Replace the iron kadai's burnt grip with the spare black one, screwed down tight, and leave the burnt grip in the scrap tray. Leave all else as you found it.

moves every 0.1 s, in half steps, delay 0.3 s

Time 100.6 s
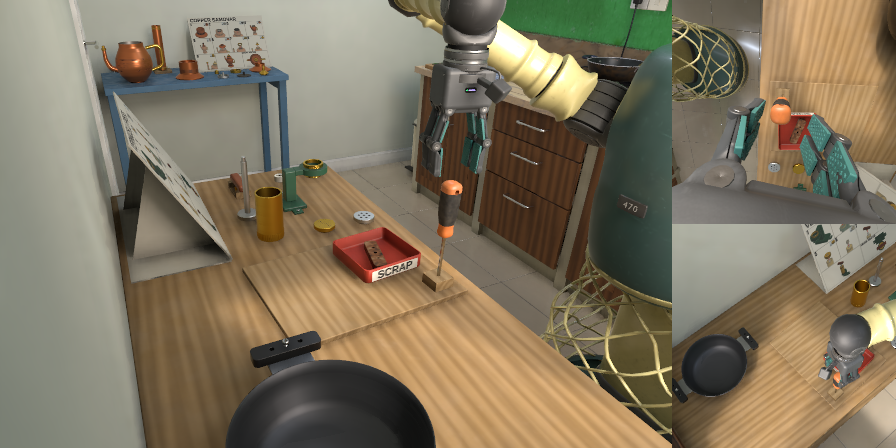C528 R548570440499600499403499475058e544513560

hold
hold
hold
R499516498
R501538498502500499490
R501560498
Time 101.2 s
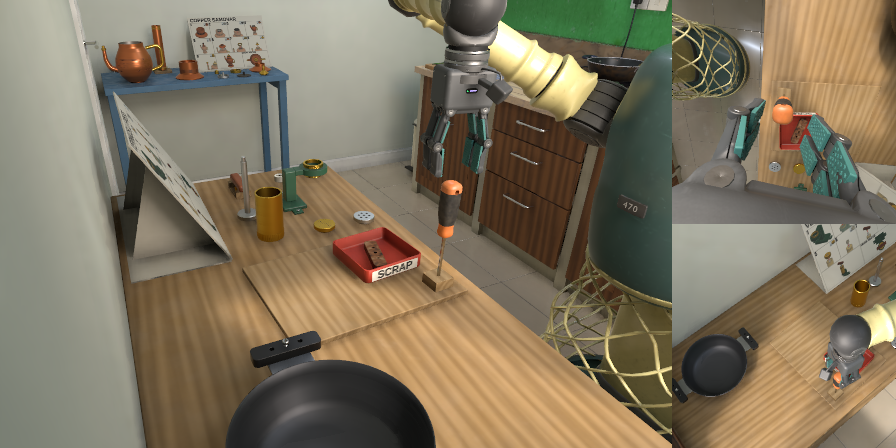C528 R548570440500600500403500475058e544513560

R501572498500498500500
R502564499
R501546502
R500522500
hold
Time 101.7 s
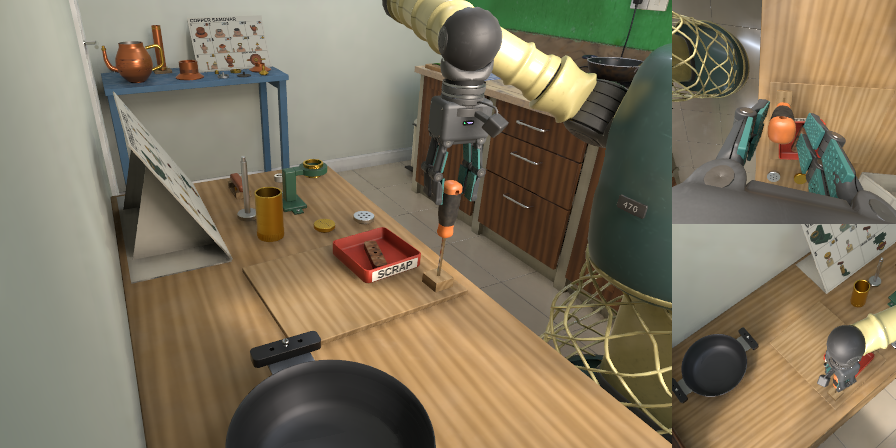C528 R548582439500600500403500475048e541517559

R502500499
R502500499500500500460
R502500499500500500460
R500500500500500500460
R500500500500500500490
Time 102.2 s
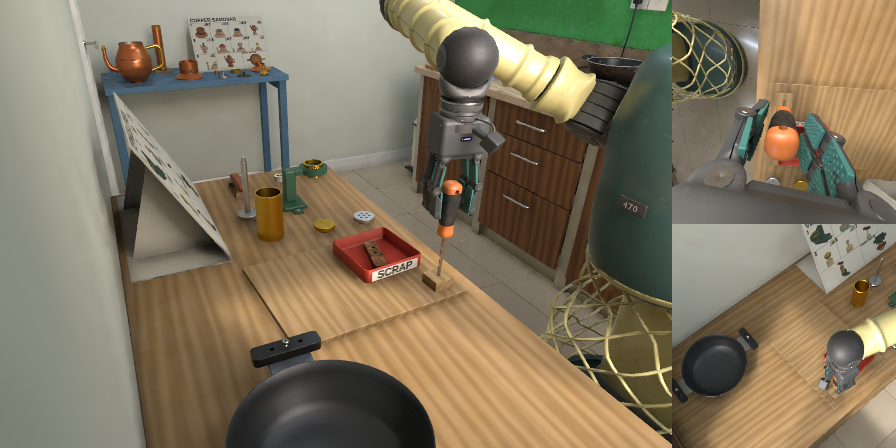C528 R548588440500600500403500475048e540520559

R500500500500500500490
R500500500500500500490
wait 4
R501484498
R499466498e504492501
R500450500e507488502
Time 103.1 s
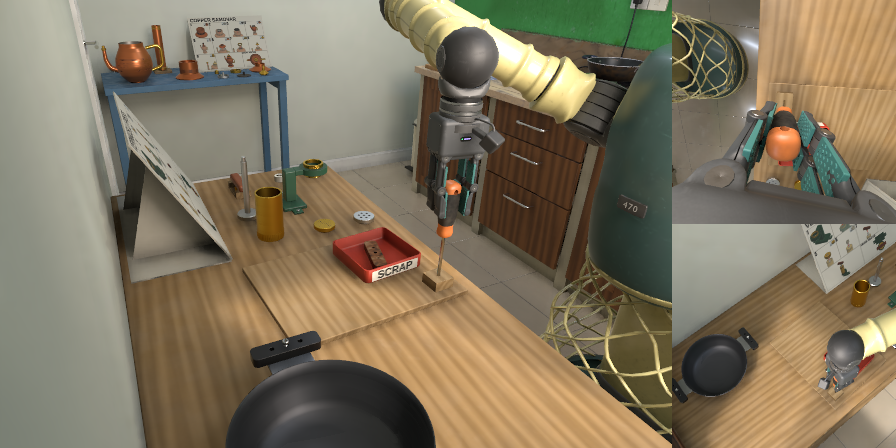C528 R548588440500600500403500475031e540520559

R500440500500498500500
R499422498500494500500
R496410495500488500500
R481420478500476500500
R461440457502464499500
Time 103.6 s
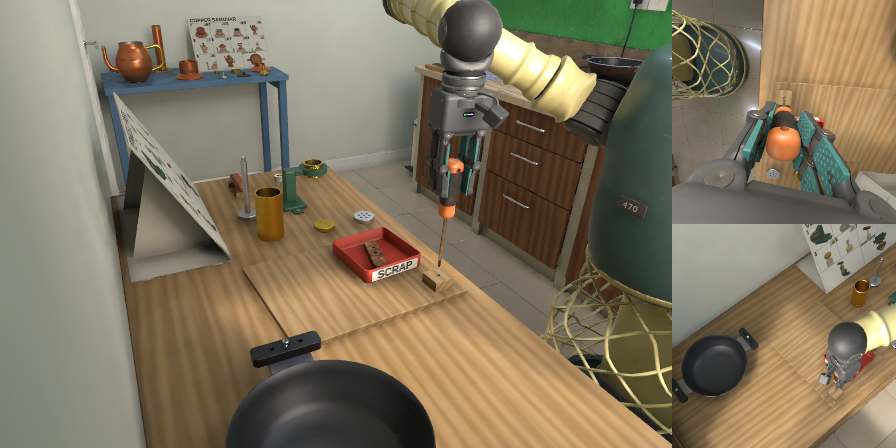C528 R548579440500600500403500474031e542517560

R438468435502452499500
R423490418500446500500
R417502413500444500500
R417504413501442502500e478536408
R417504413499442502500
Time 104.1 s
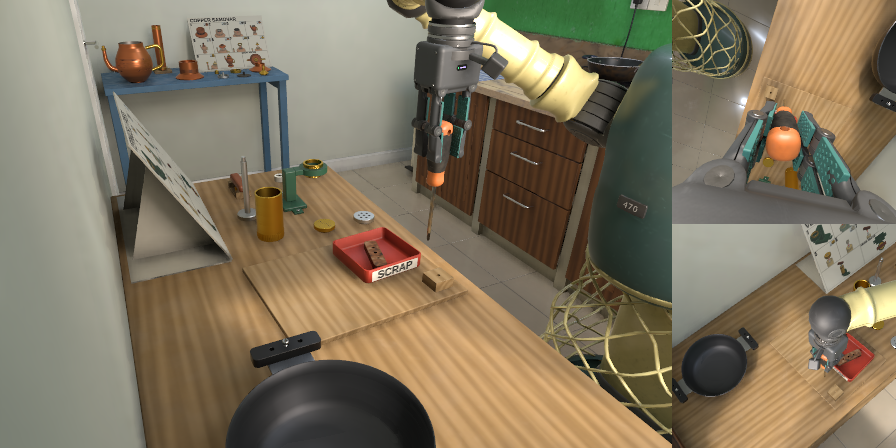C528 R538560429501600500417501445031e542513551

R417506413499442502500
R418506415499444502500
R419504413499444502500
R417502413501442502500
R417504413501442502500
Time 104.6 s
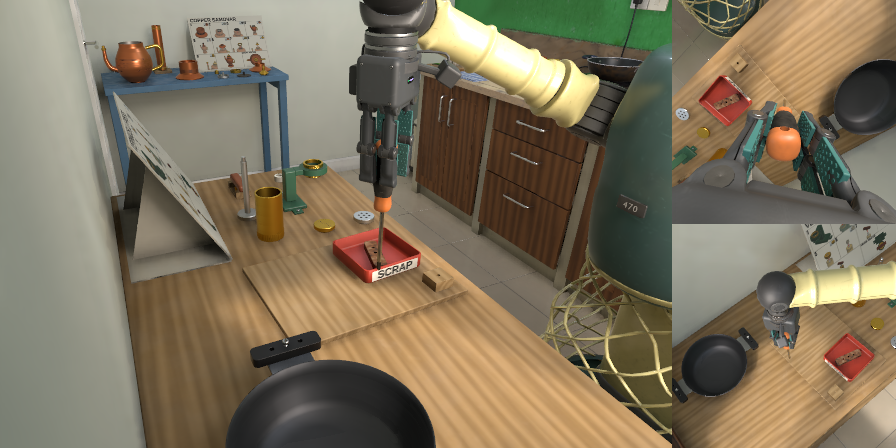C528 R515561407501600501456501410031e537522526

R423506418499444502500
R429508425499448502500
R440508434499454502500
R449510446499462504500
R464508460499470504500
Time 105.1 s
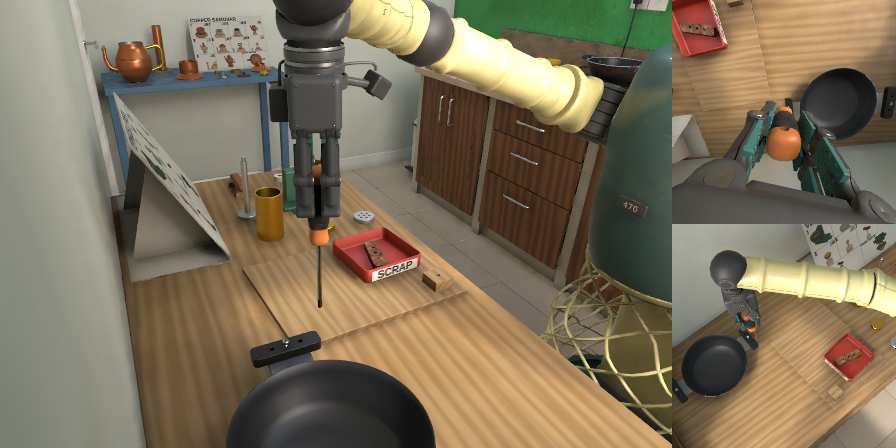C528 R493561385501600500507500400031e540529495

R474506474501478502500
R485504485501488502500
hold
hold
hold
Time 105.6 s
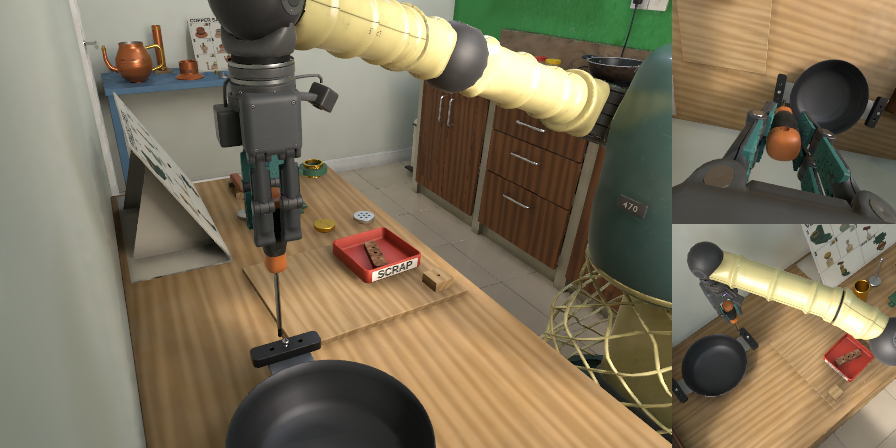C528 R482563374501600500535500406031e550536469

hold
hold
hold
hold
hold
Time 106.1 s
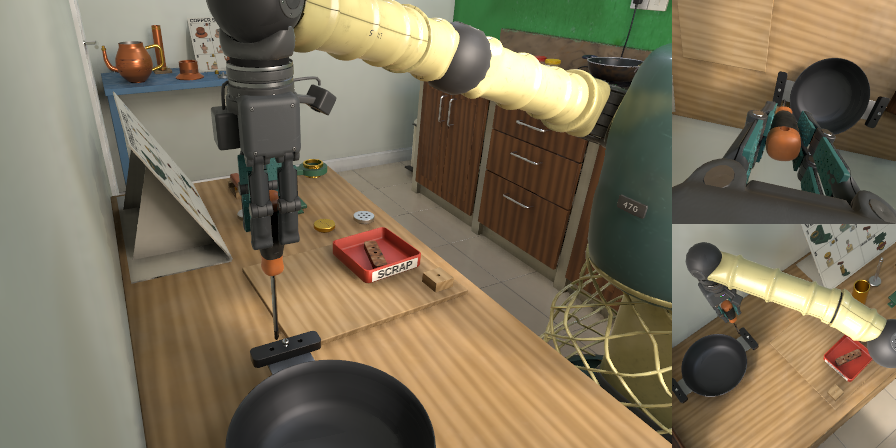C528 R482564374500600500536500407031e551536468

Re496512499
hold
Re493520498
hold
hold
hold
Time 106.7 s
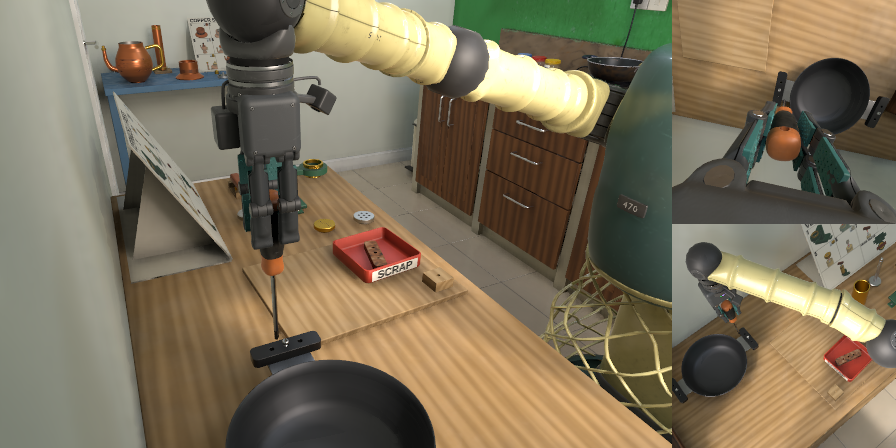C528 R482564374500600500536500407031e550538468

R502498499
hold
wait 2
R503502503
R504504507
R503506510
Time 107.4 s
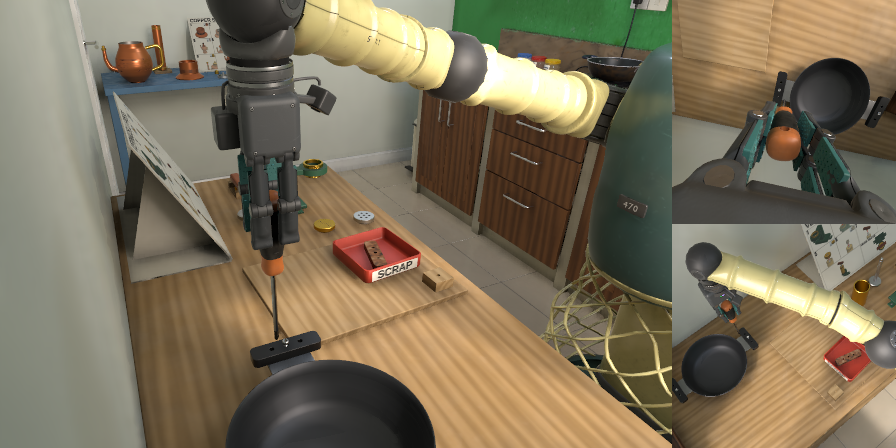C528 R482564374500600500536500407031e549540467

R501504510
R502504508
R504504507e488512518
R503506510
R503506510
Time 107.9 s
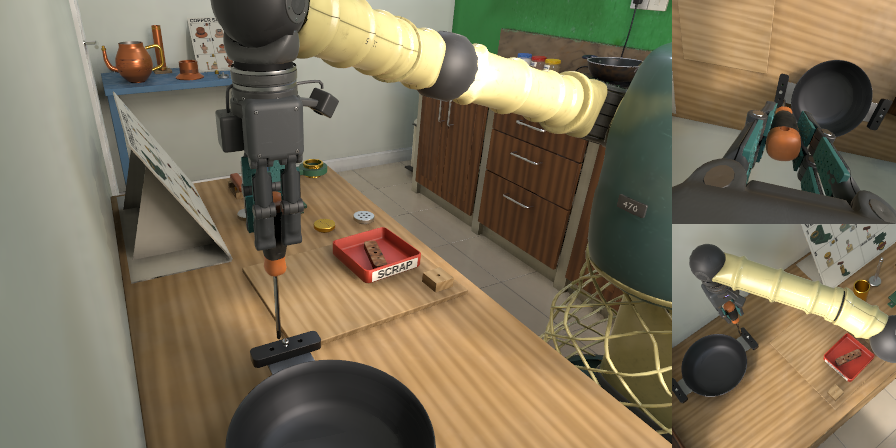C528 R483565376500600500536500407031e547540472

R504504507
R504502507
R502504508
R502504508
R504504507
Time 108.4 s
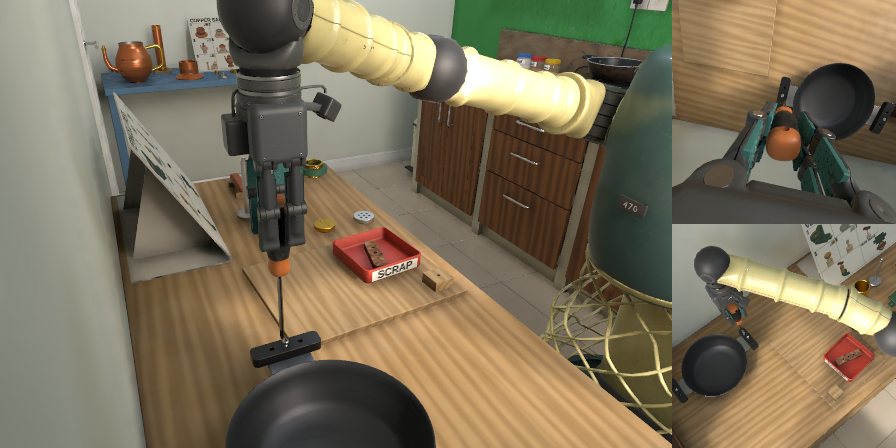C528 R483566377500600500536500407031e544542476

R504506507
R502508506
R501508502
R502508499
R502506499
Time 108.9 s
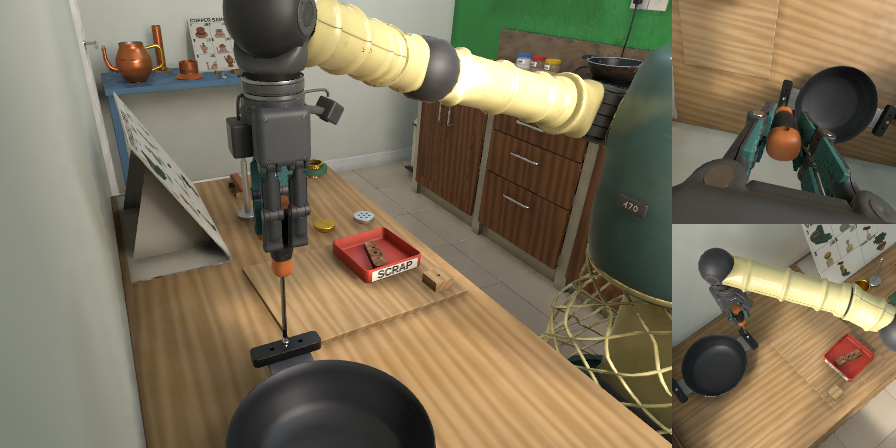C528 R484568380500600500536500407031e541543480

R500506500
R500508500
R500500500
hold
hold
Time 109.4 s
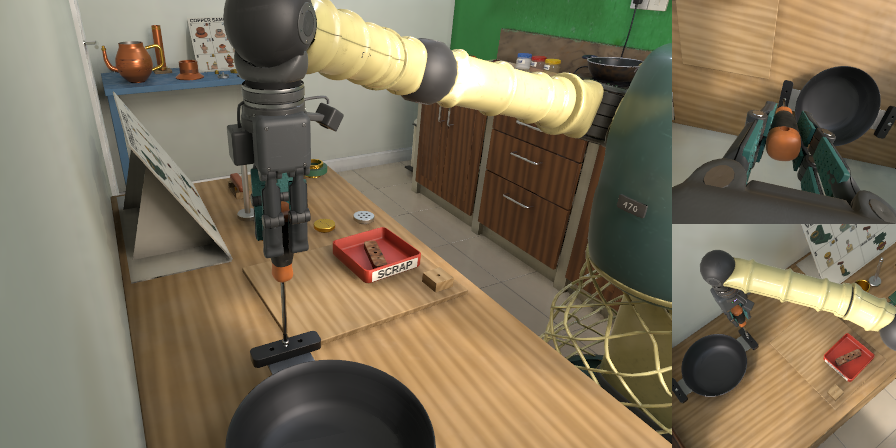C528 R484570380500600500536500407031e540544481

hold
hold
hold
R499502498500518500500
R501504502498536501500
R502506501499558502500
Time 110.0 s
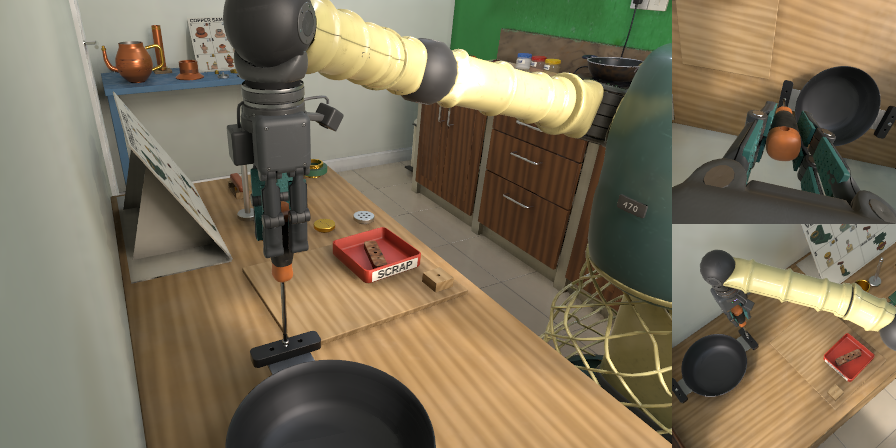C528 R484570380500600500536500407031e540544481

R501506498501578502500
R499506498500586500500
R498506499500588500500
R499506498501588502500
R500506500501588502500
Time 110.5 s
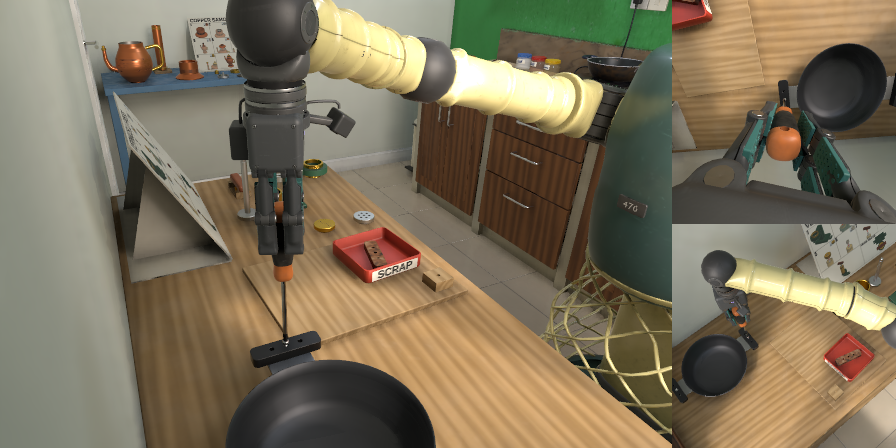C528 R484570380500600500496500400031e540544482

R500506500501588502500
R499506498501588502500
R500506500501588502500
R500506500501584502500
R496506501500568500500
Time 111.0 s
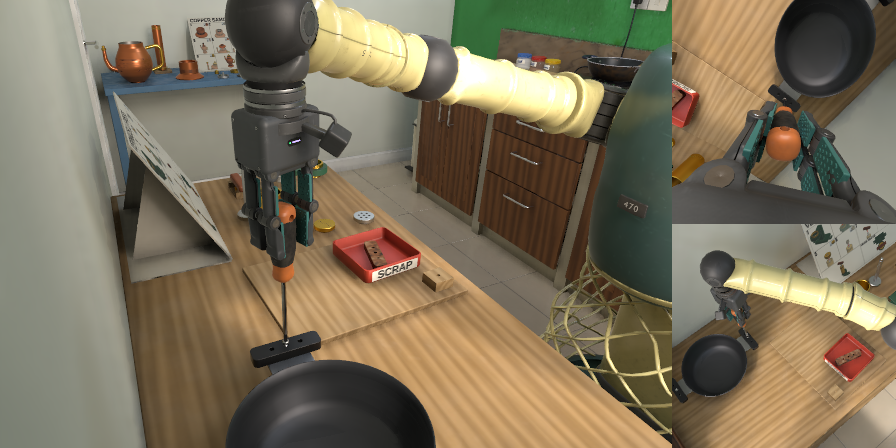C528 R484570380500600500425500434031e540543482

R498504501500548500500
R499504498502526501500
hold
R498504501500502500500
hold
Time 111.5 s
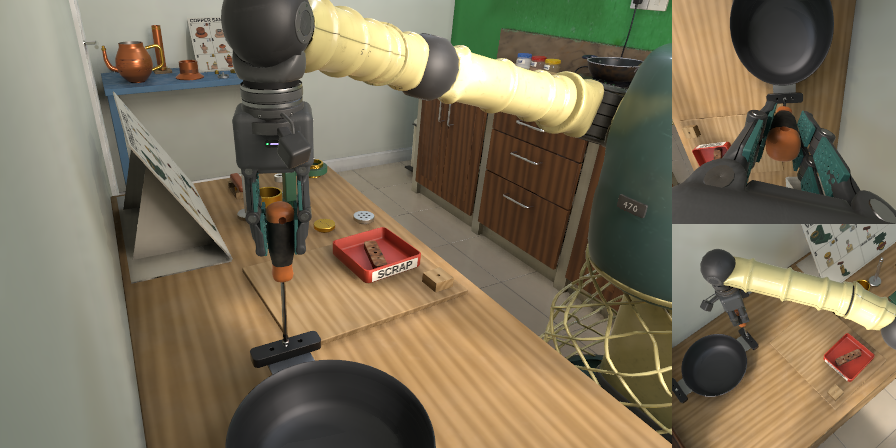C528 R484570380501600500400501495031e541542482

R502504499501502502500
R502504499501516502500
R502504499501534502500
R498504501500560500500
R498504501500580500500e499506496
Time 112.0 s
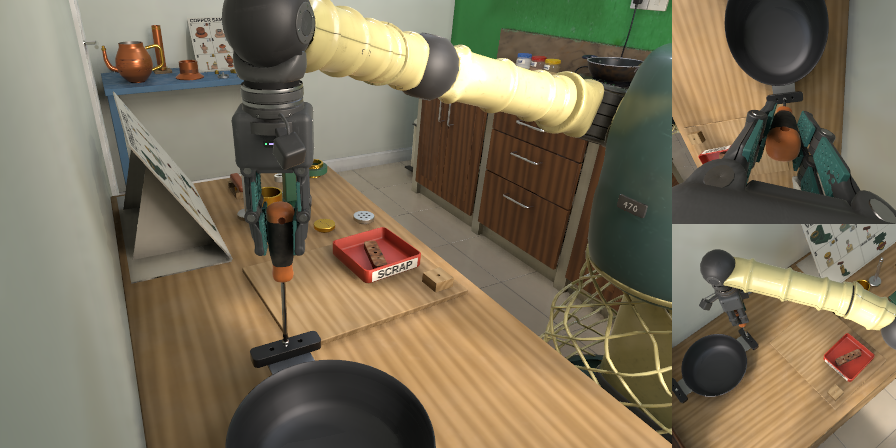C528 R484570380500600500400500499031e541542482

R499504498502588501500
R499504498502590501500
R500504500501590502500
R501504502501590502500
R501504502501590502500
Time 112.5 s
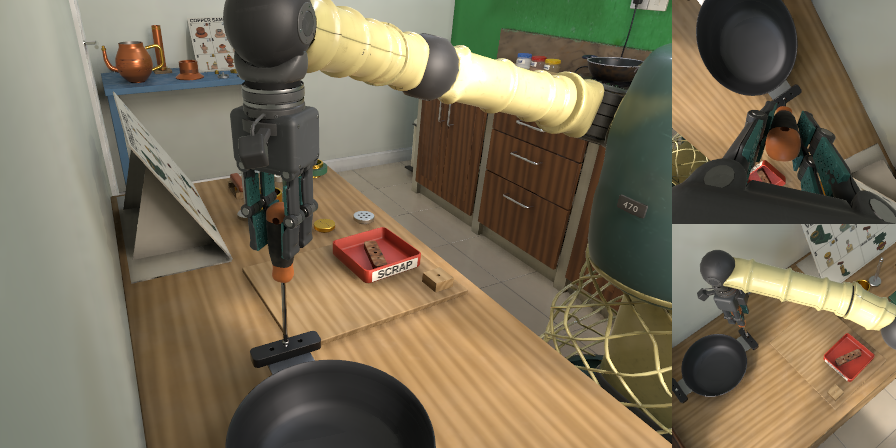C528 R484570379500600500415500553031e541542481

R496504501502590499500
R498504501502590499500
R500504500502592501500
R501504502502592501500
R499504502502590499500
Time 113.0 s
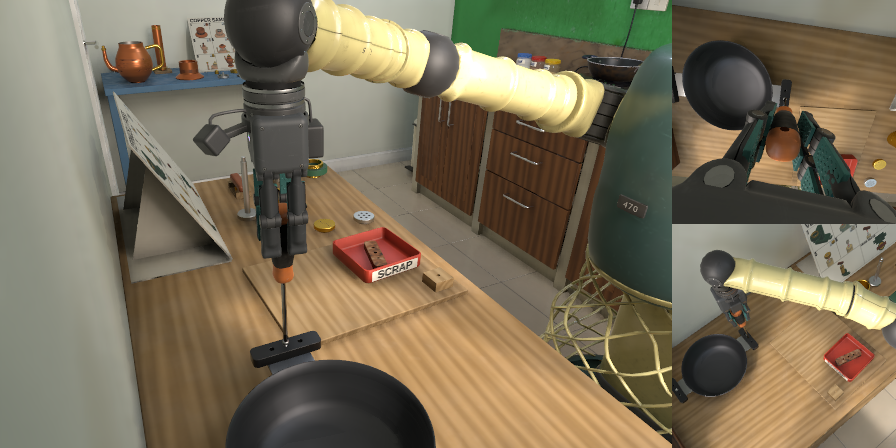C528 R484570379500600499482501598031e541541482

R499504502502590499500
R499504504502590499500
R502504501502590501500
R501504502502588499500
R502504501502570499500
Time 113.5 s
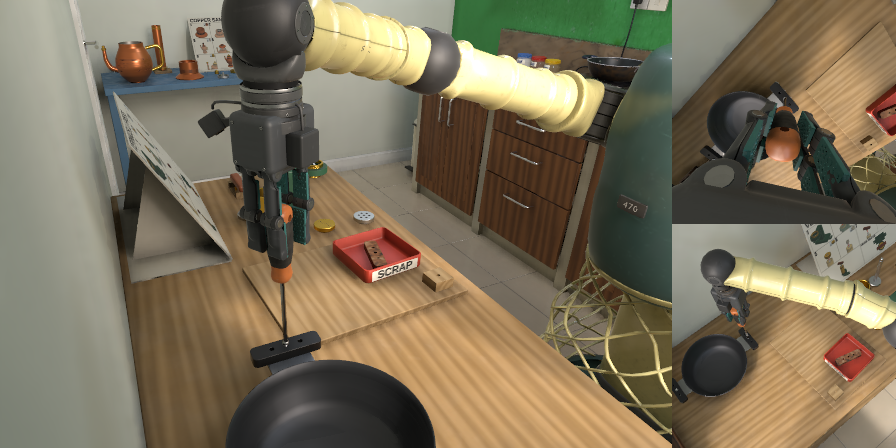C528 R484570379500600499555501584031e541540482

R502504501502548499500e497510497
R501504502501526498500
R498504501
hold
hold
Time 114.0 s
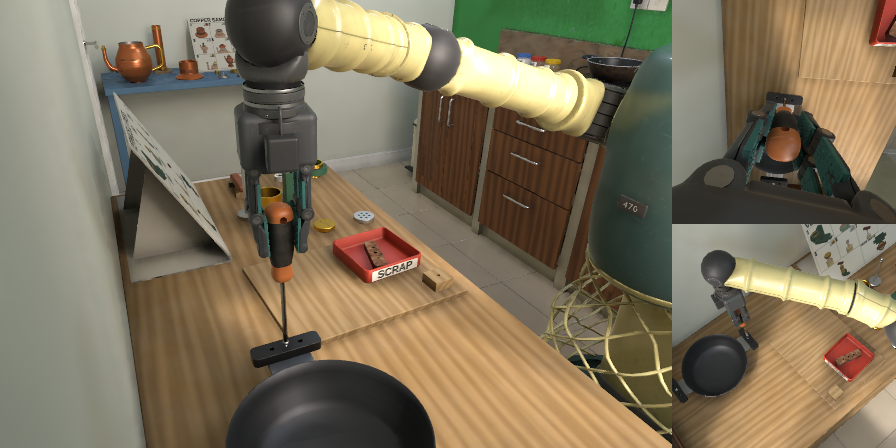C528 R484570380499600499597501523031e541539483

R500498500
R499494498501498498500
R501494498502484499500
R504496499500464500500
R502498499500438500500
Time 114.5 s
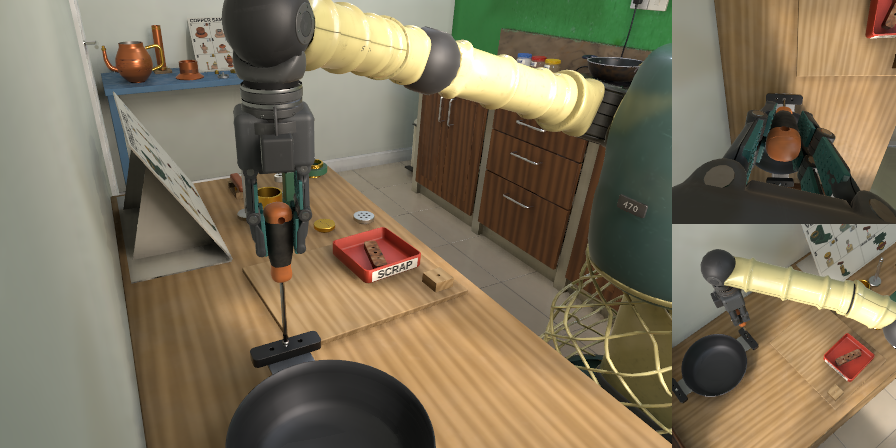C528 R484570380500600499598500519031e541540482

R500498500499418498500
R501500498499408498500
R503498497500406500500
R502500499500406500500
R500500500499406498500
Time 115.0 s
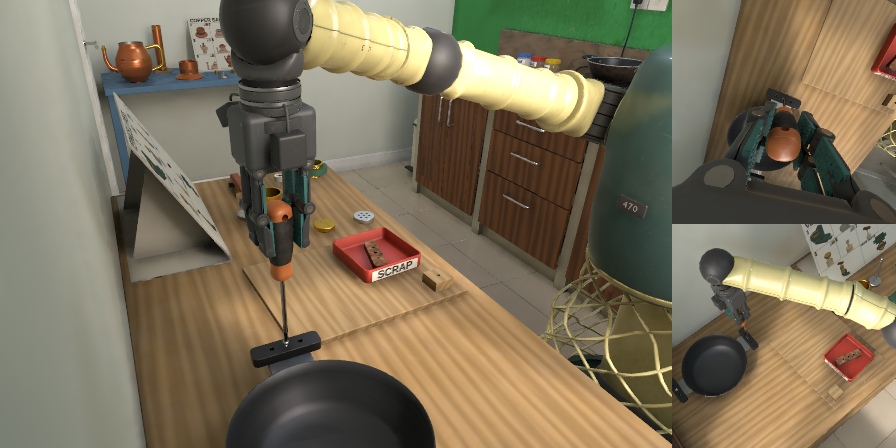C528 R484569380501600500582499558031e542540481

R501500502499406498500
R502498499499406498500
R503498497502406499500
R503500497502406499500
R502500501499404498500
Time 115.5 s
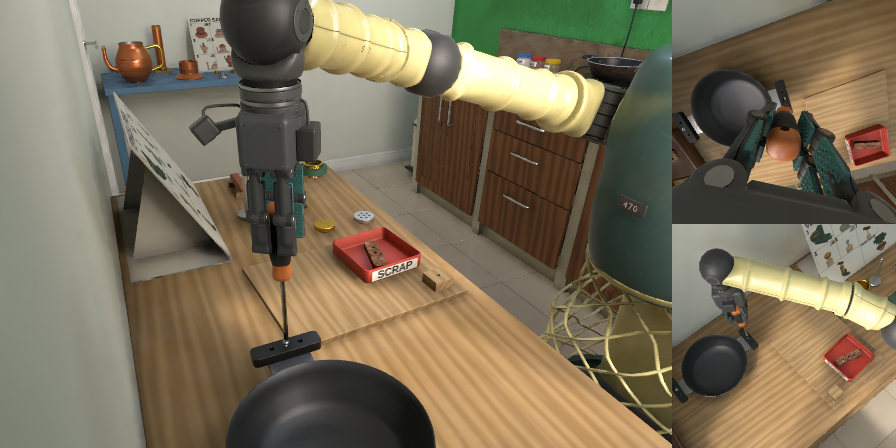C528 R484569379500600500507500600031e542541481

R501498504499404498500
R501498504499406498500
R501500498501406498500
R502500499501406498500
R501500502499406498500
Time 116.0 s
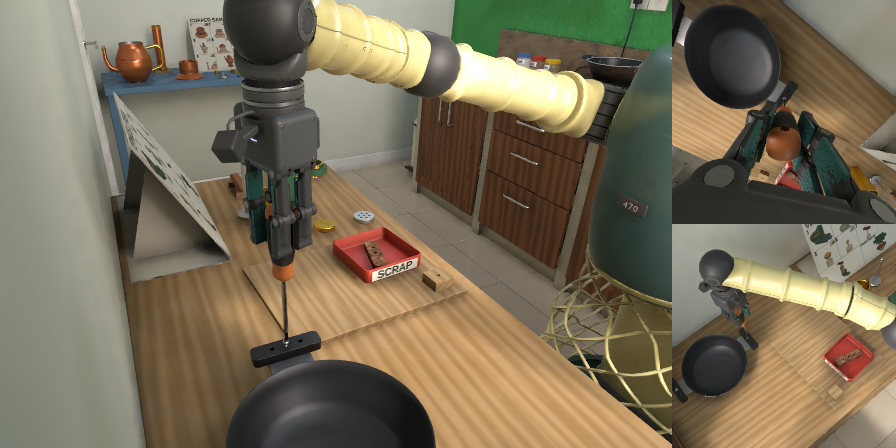C528 R484569379500600500427500569031e541541481

R503498503500406500500
R503498503500406500500
R500498500501406498500
R498498501501406498500
R498500501501406498500
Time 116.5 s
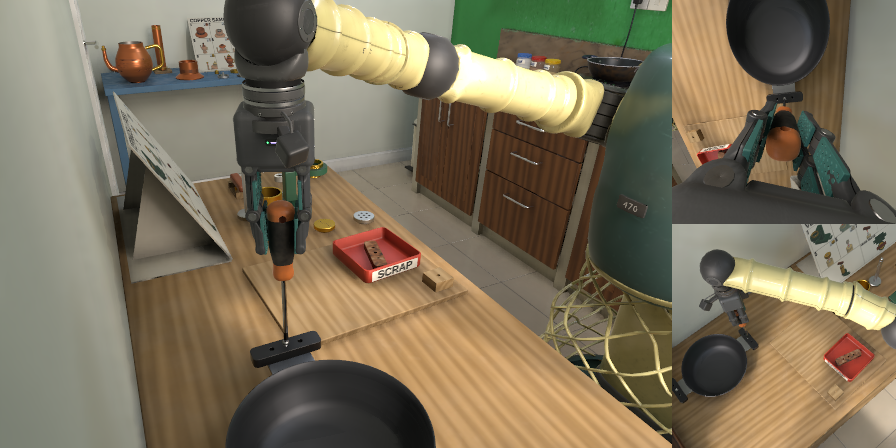C528 R484570380500600500401500488031e541542482

R501498502500404500500
R502498501500404500500e495510504
R499500502499406498500
R498502499501406498500
R498500499501410498500
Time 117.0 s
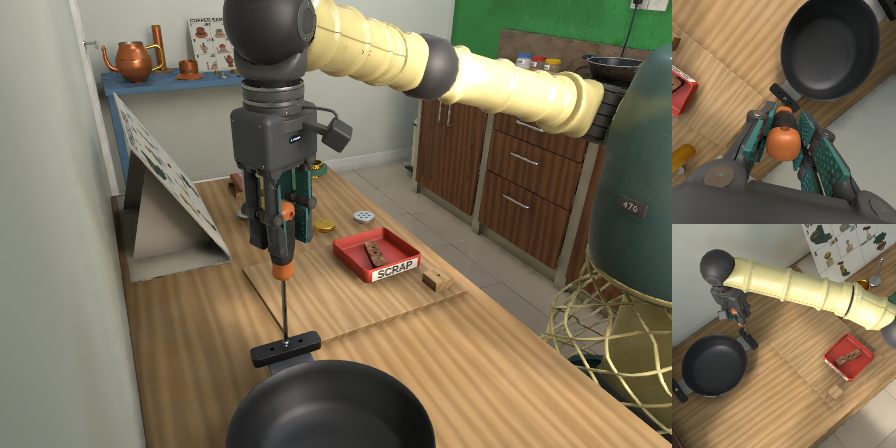C528 R484569380500600500439500421031e541542482

R502500499500428500500
R502500499500452500500
R500504500
R502506499500502500500
R501506502500520500500
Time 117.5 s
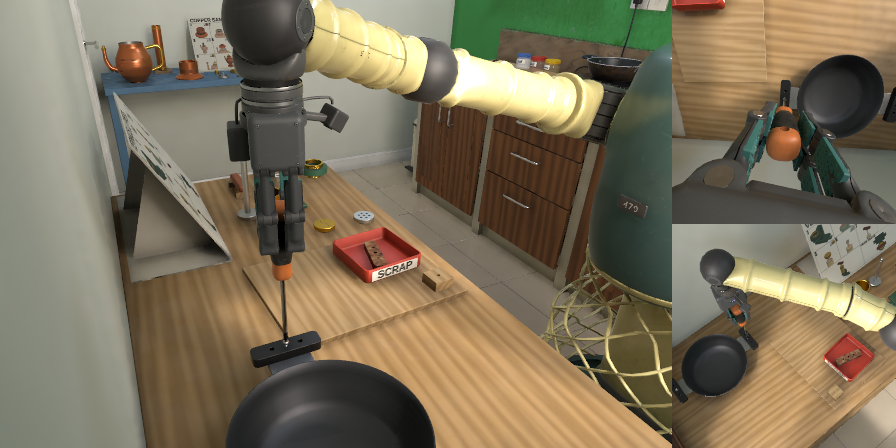C528 R484569380500600500524500403031e540544481

R501506502500536500500
R501504502500562500500
R503504497502584501500
R501504502500594500500
R500504500500596500500
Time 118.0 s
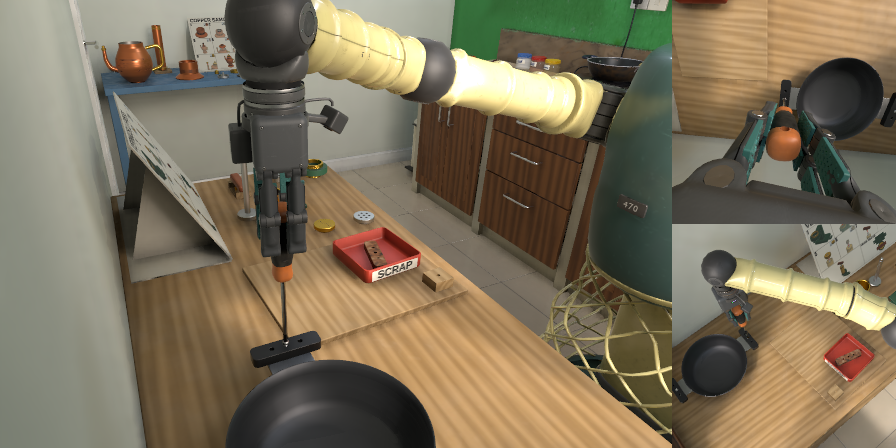C528 R484570380500600499520499402031e540544482

R500504500500596500500
R501504498502596501500
R501504498502594501500
R501504502500594500500
R500504500500596500500
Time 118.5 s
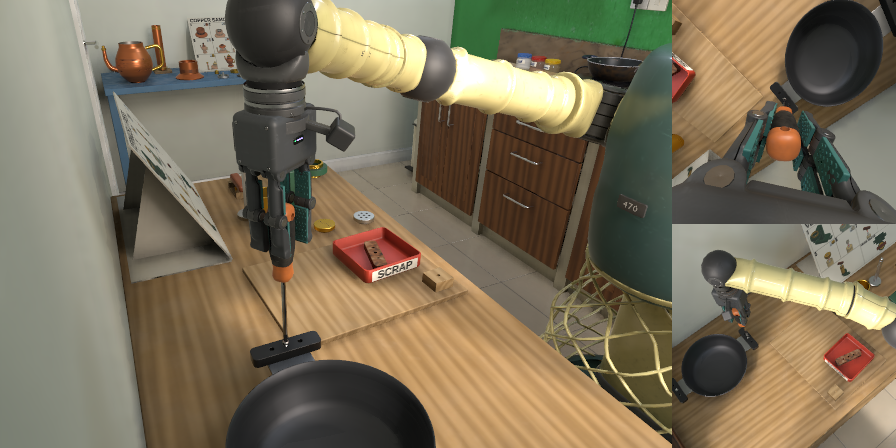C528 R484570380500600499442499419031e540543482

R500504500500596500500
R501504496502596501500e503506495
R502504499501596502500
R498504501500596500500
R498504499500596500500
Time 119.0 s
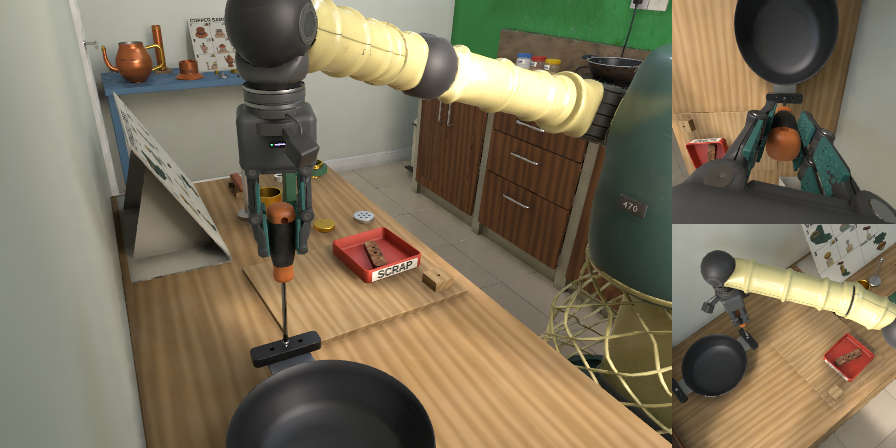C528 R484570380500600500400500493031e541542482

R501504498501596502500
R500504500501596502500
R500504500501596502500
R496504501500596500500
R499504498502594501500
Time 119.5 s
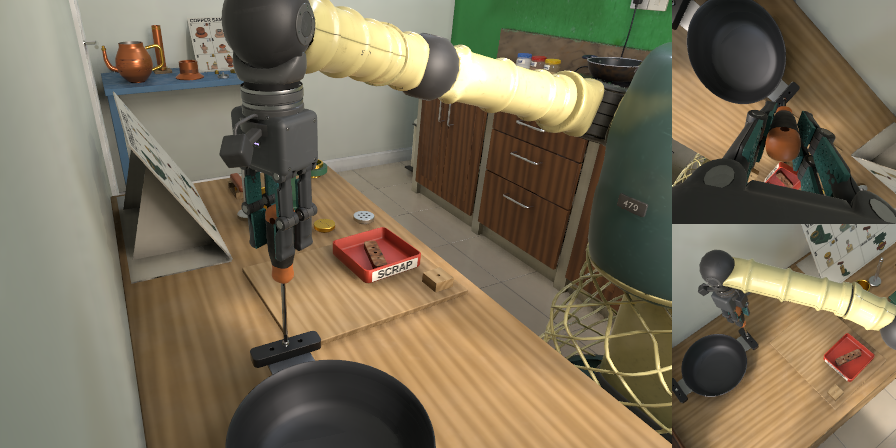C528 R484570379500600500431500572031e541542481

R498504499502594501500
R498504501502596501500
R501504502501596502500
R501504504501596502500
R500504500502596501500
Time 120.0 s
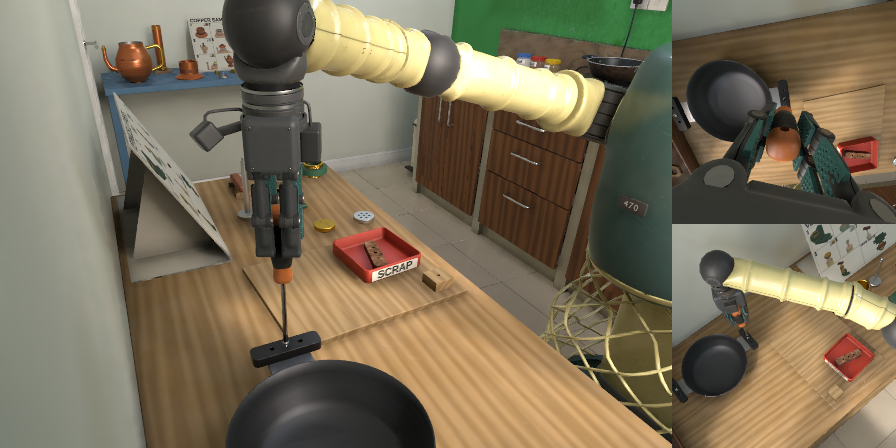C528 R484570379500600500510500599031e541541481

R498504501502596499500
R498504501502592499500
R499504504500574500500
R501504504500550500500
R500504500502526499500
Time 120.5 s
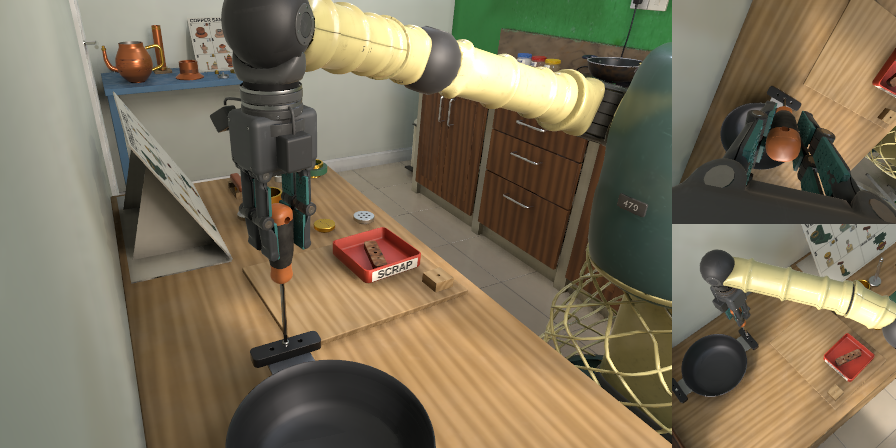C528 R484570379500600500583500555031e542539482

R499504498502510499500
hold
hold
R500498500
R502494501500498500500
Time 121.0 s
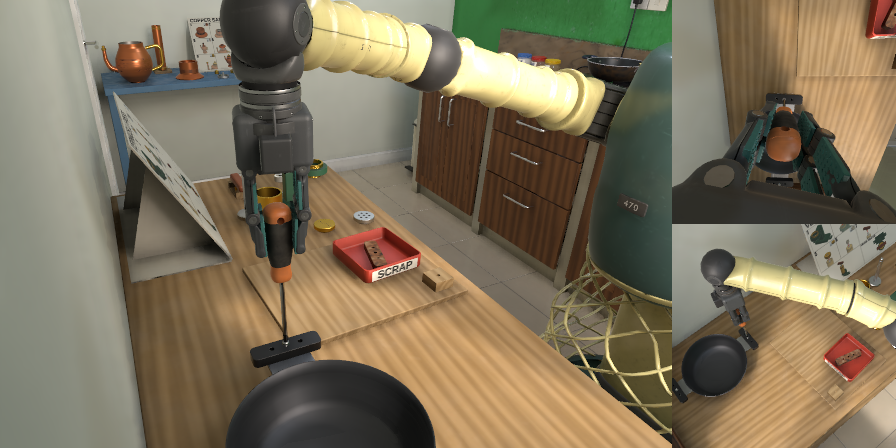C528 R483570380500600500598500519031e542538482

R502494501500484500500
R502494501500464500500
R499498496501438498500e504512491
R499500496501418498500
R500500500499408498500
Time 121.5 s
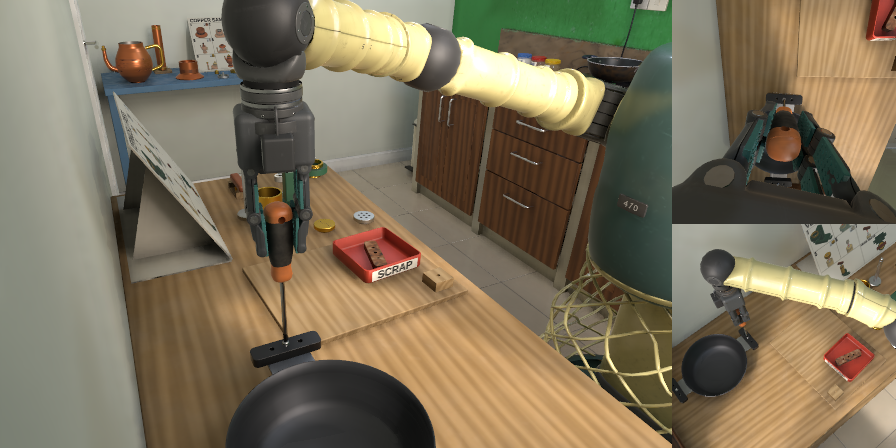C528 R484570380500600500597500523031e542538482

R504498499500406500500
R504500499500406500500
R503502497500406500500
R500500500499406498500
R502498501499406498500
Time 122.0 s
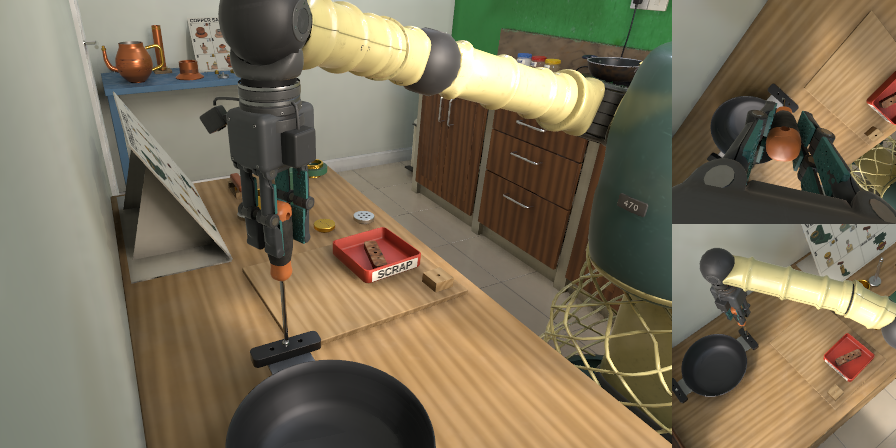C528 R484569380500600500556500583031e542540481

R502498499499406498500
R499498498501406498500
R499500498501406498500
R504500501500406500500
R505498503500406500500
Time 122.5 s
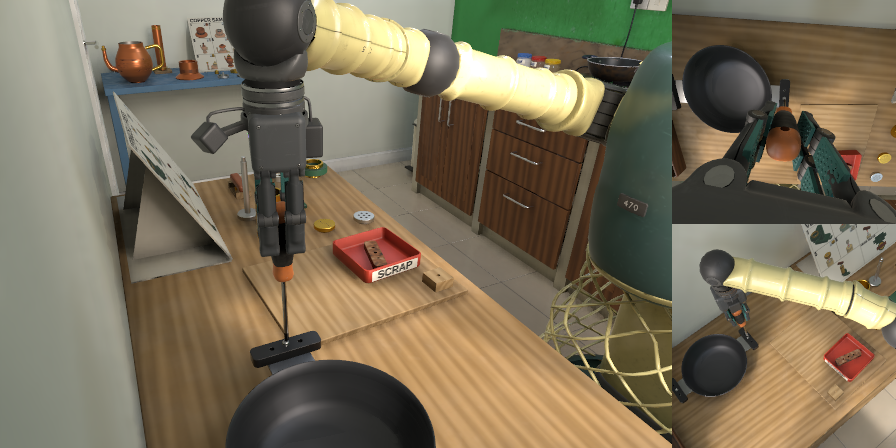C528 R484570379500600500472500596031e541541482

R501498504499406498500
R501500498501404498500
R499500498501404498500e501512498
R501498504499406498500
R501498504499406498500
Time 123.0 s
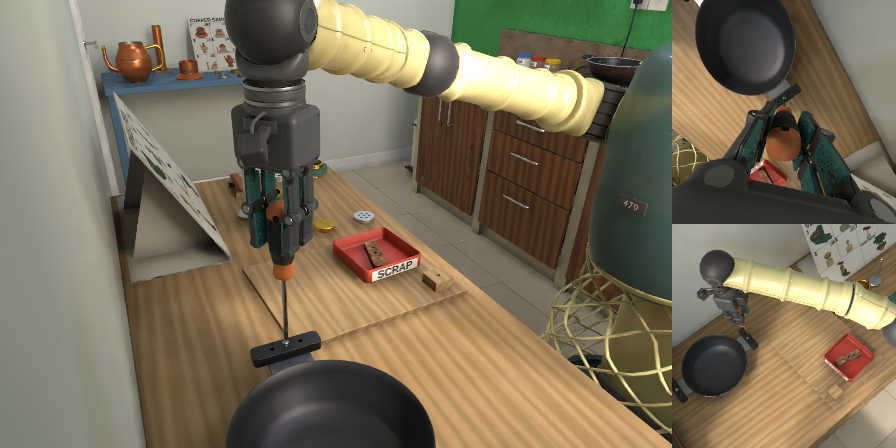C528 R484569380500600500408500540031e541541482

R502500501500406500500
R503500497502406499500
R498500501501406498500
R499498502499406498500
R499498502499406498500
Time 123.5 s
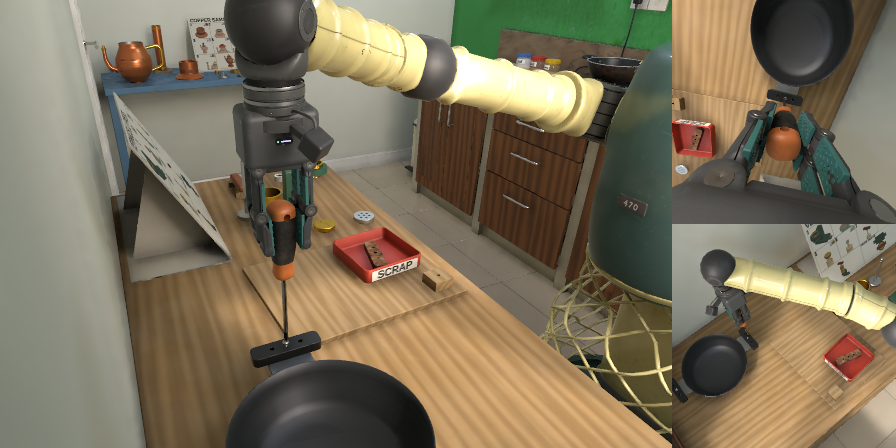C528 R484570380500600500411500454031e540543482

R502498501500404500500
R500500500499404498500
R498500499501410498500
R499500498502430499500
R500502500500452500500
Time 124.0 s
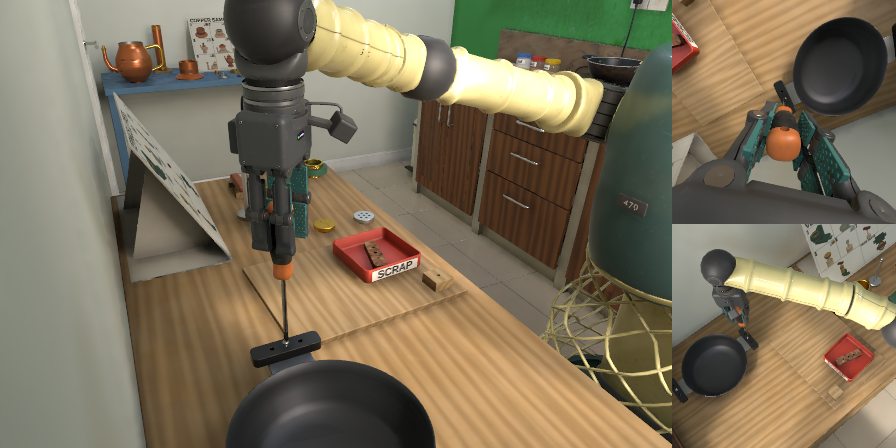C528 R484569380500600500470500405031e540543482

R501504502500478500500
R501506502500500500500
R500506500502520499500
R500504500502538499500
R501504502500562500500
